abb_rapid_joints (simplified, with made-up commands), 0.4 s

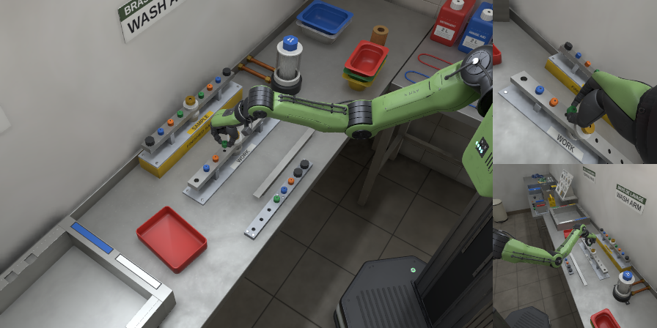R joints 37 19 71 -75 26, 658 -362 109, 0 0 -100, 84 -54 0, 6, tips 16 31 124, 16 59 125, 6 44 63, -10 42 56. Torso joints 776. Base. Camera 736 567 1183, -10 -61 -79, -99 14 1
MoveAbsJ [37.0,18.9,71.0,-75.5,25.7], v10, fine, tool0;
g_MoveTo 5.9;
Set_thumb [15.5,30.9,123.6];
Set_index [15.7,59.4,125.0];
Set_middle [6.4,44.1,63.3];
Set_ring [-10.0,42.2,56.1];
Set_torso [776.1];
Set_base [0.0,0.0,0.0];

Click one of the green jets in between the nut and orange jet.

MoveAbsJ [36.7,19.1,69.9,-74.0,25.8], v20, fine, tool0;
g_MoveTo 0.0;
Set_thumb [17.0,43.6,119.7];
Set_index [17.6,47.6,121.3];
Set_middle [6.3,44.1,63.2];
Set_ring [-9.9,42.2,56.0];
Set_base [-0.2,0.0,0.0];
